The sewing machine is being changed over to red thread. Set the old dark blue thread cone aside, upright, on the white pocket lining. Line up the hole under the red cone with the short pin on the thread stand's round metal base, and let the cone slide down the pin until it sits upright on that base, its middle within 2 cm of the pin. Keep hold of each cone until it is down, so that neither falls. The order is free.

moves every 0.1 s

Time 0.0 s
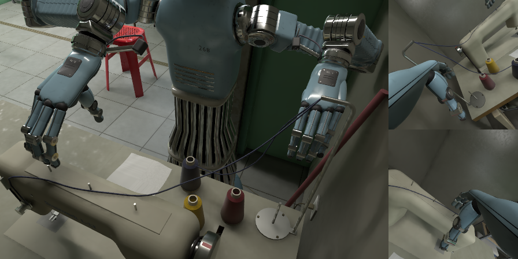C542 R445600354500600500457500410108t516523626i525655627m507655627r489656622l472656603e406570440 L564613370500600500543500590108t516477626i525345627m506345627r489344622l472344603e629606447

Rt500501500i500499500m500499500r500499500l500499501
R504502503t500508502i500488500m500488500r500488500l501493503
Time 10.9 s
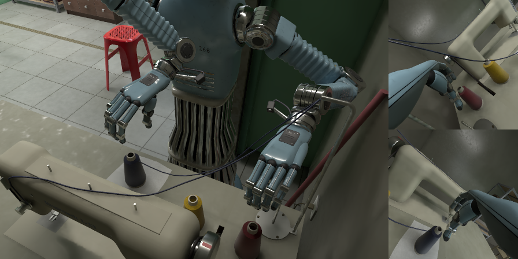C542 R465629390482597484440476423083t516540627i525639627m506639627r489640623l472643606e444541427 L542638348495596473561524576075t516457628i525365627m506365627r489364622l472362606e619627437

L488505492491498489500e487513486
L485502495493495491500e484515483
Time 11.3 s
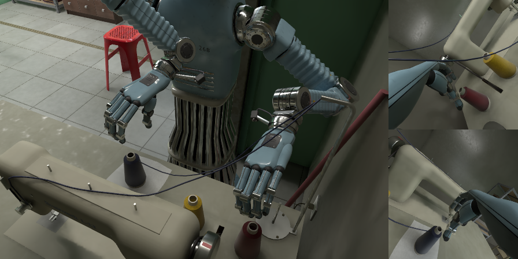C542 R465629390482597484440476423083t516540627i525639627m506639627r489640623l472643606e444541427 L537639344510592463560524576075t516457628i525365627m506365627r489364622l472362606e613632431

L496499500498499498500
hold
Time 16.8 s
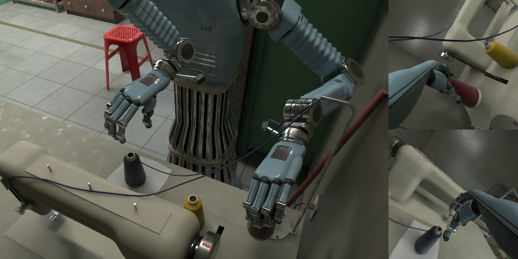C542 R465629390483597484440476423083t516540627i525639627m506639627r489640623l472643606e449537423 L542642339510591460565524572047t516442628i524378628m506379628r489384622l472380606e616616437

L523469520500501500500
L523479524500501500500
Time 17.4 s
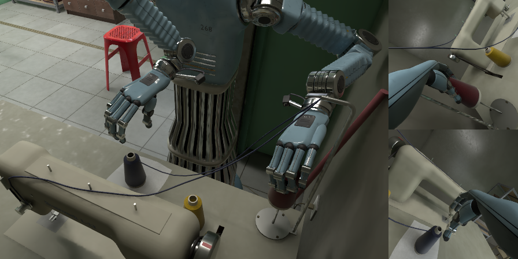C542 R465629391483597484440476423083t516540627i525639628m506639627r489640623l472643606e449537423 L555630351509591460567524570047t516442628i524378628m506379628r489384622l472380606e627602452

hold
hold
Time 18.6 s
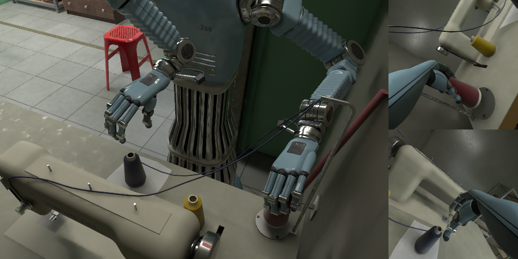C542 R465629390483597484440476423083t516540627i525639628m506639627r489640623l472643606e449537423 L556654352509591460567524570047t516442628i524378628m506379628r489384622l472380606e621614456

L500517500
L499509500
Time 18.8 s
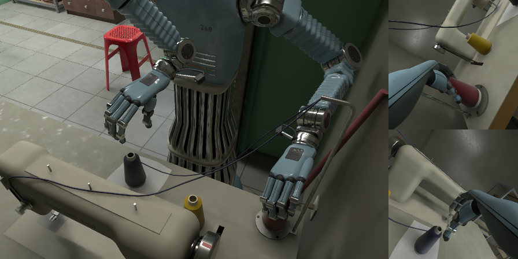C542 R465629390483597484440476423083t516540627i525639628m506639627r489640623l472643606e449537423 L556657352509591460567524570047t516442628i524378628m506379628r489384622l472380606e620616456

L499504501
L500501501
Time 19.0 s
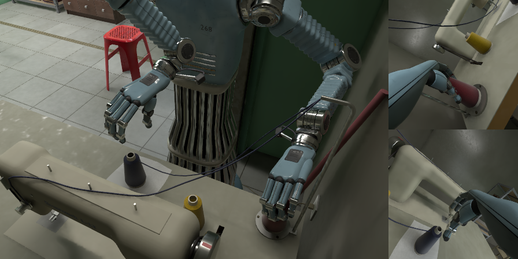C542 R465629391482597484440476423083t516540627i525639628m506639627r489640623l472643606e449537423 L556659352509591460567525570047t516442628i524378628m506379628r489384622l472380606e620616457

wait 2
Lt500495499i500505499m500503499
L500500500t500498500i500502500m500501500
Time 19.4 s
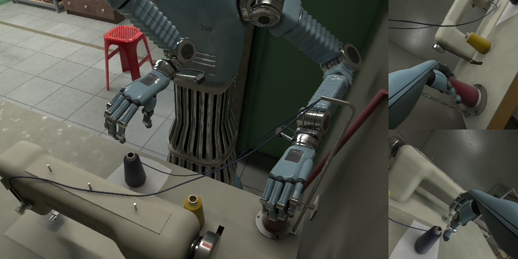C542 R465629391483597484440476423083t516540627i525639627m506639627r489640623l472643606e449537423 L556659352509591460567524570048t516442628i524378627m506379627r489384622l472380606e620616457

L500499500t500501500i500499500m500499500r500499500l500499500
Lt500503500i500497500m500497500r500496500l500496500
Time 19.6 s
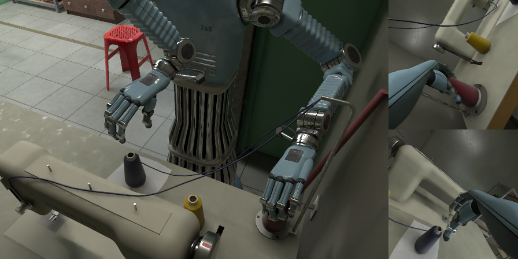C542 R465629390482597484440476423083t516540627i525639628m506639627r489640623l472643606e449537423 L557659352509591460567524570050t516443628i525377628m506378627r489383622l472380606e620616456

L499497500t500505500i500495500m500495500r500494500l500494500
L499493501t500517500i500483500m500483500r500483500l500479500
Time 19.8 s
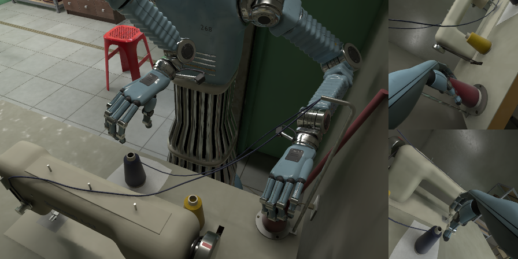C542 R465629390482597484440476423083t516540627i525639628m506639627r489640623l472643606e449537423 L556658352509591460567524570057t516447628i525373628m506374628r489378622l472375607e620616456

L499486501t500518499i500486500r500483500
L500479501t500512499r500485500
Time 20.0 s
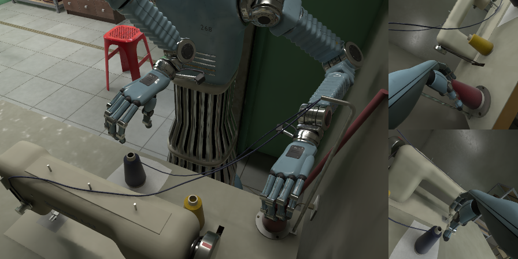C542 R465629390482597484440476423083t516540627i525639628m506639627r489640623l472643606e449537423 L556654352509591460567524570082t516460627i525361628m506361628r489365623l472359606e621615456

L500467502l501497499
L501456504
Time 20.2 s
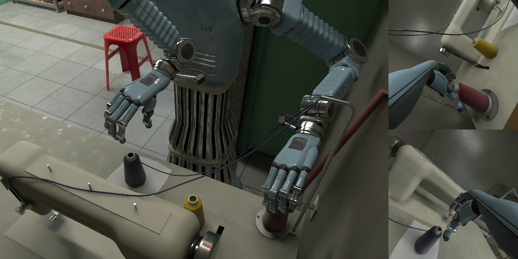C542 R465629390482597484440476423083t516540627i525639627m506639627r489640623l472643606e449537423 L557646352509591460567524570084t516461627i525361628m506360627r489361623l472358606e623611456

L502453510l500499500
L503456516
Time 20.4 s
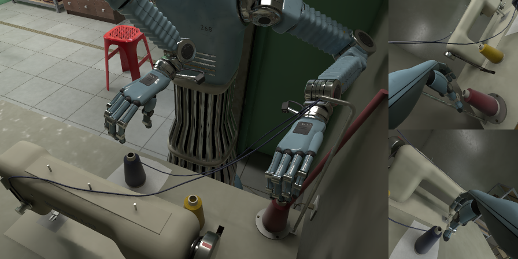C542 R465629390482597484440476423083t516540627i525639628m506639627r489640623l472643606e449537423 L557636355509591460567524570084t516461627i525361628m506360627r489360623l472357606e626605456

L503467515
L502479511
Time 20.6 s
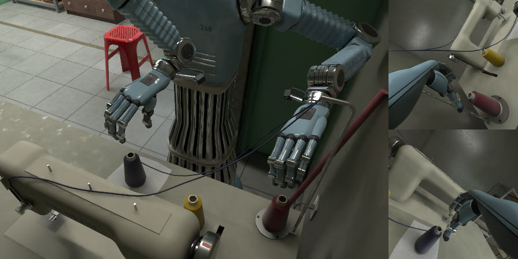C542 R465629391483597484440476423083t516540627i525639628m506639627r489640623l472643606e449537423 L558629358509591460567524570084t516461627i525361628m506360627r489360623l472357606e628600458

L501490505
hold
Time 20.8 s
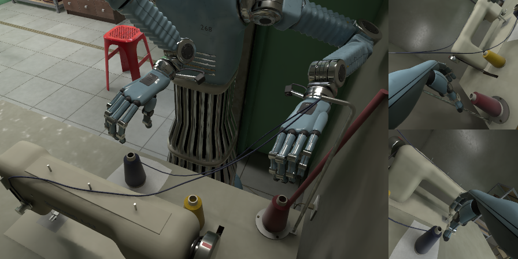C542 R465629390483597484440476423083t516540627i525639628m506639627r489640623l472643606e449537423 L558628359509591460567524570084t516461627i525361628m506360627r489360623l472357606e629598459

hold
hold
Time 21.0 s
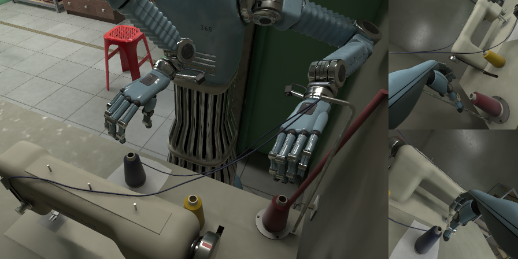C542 R465629390482597484440476423083t516540627i525639627m506639627r489640623l472643606e449537423 L558628359509591460567524570084t516461627i525361628m506360627r489360623l472357606e629598459

hold
hold
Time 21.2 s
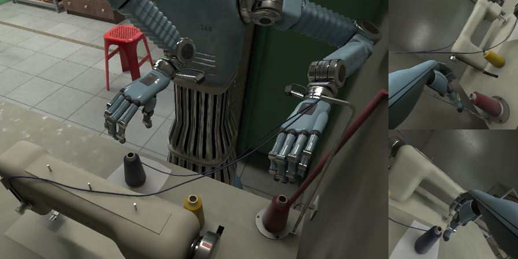C542 R465629390482597484440476423083t516540627i525639627m506639627r489640623l472643606e449537423 L558628359509591460567524570084t516461627i525361628m506360627r489360623l472357606e629598459

hold
hold
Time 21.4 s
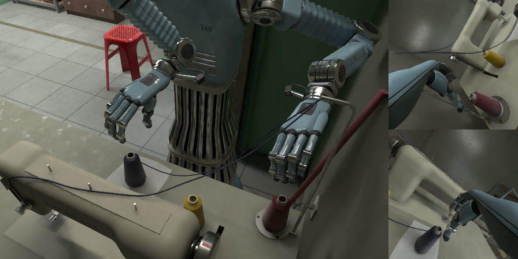C542 R465629390482597484440476423083t516540627i525639627m506639627r489640623l472643606e449537423 L558628359509591460567524570084t516461627i525361628m506360627r489360623l472357606e629598459

done
